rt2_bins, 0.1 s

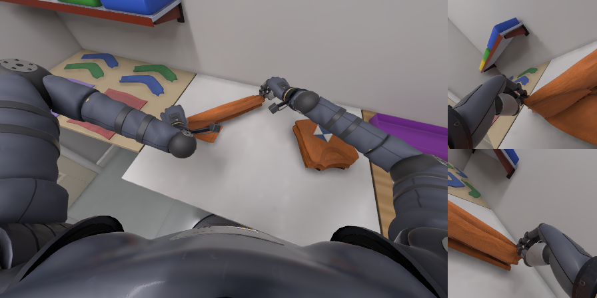R 664 -153 98, 48 23 -85, 77 36 53, 0, tips 19 49 121, 23 59 126, 4 54 125, -12 49 122, -28 51 109. L 498 183 100, 46 21 -86, -78 -36 -51, 0, tips 13 -59 116, 25 -55 125, 3 -53 124, -12 -50 122, -28 -52 110. Camera 117 3 543, 51 2 -86, 4 -100 0

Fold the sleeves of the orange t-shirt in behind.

0 133 130 136 128 126 128 255 128 128 128 128 128 128 128 128 128 128 128 128 128 128 128 134 131 136 130 123 128 255 128 128 128 128 128 128 128 128 128 128 128 128 128 128 128
